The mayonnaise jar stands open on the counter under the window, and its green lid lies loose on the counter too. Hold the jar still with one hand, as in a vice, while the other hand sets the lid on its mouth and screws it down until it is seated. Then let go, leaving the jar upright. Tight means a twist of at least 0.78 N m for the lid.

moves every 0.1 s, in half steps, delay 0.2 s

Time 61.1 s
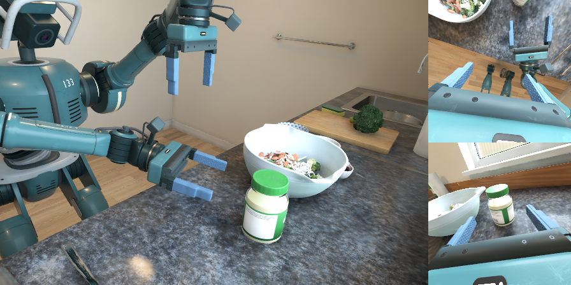C525 R508582373596516477477500403110e390553354 L489546405500600500446500416110e461524466

done
